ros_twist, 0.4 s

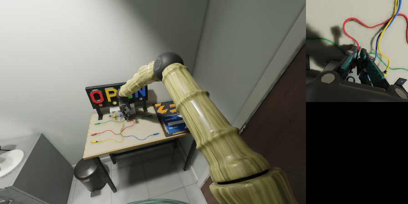R 868 104 48, 3 1 -100, -12 99 0, 11. Camera 136 -12 757, 78 -11 -62, -14 -99 0

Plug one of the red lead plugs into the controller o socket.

twist: {linear: {x: 0.025, y: 0.000, z: -0.001}, angular: {x: 0.00, y: 0.00, z: 0.00}}
gripper: {position: 0.000}
